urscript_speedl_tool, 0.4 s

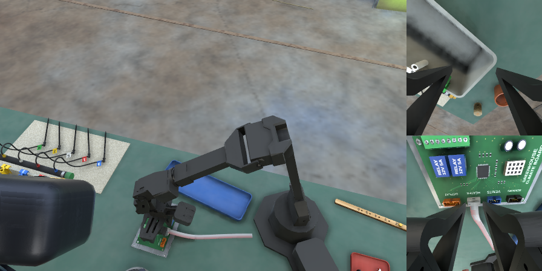R -114 844 362, 21 98 -6, 29 -1 96, 25. L -745 679 456, 3 100 0, -95 3 -30, 66. Camera 879, -1 76 65, 100 1 0

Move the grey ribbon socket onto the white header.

speedl(in_tool([-0.005, 0.001, -0.012, -0.01, -0.02, 0.00]), a=5) # right
rq_move(162) # right
speedl(in_tool([0.000, 0.000, 0.000, 0.00, 0.00, 0.00]), a=5) # left
rq_move(0) # left
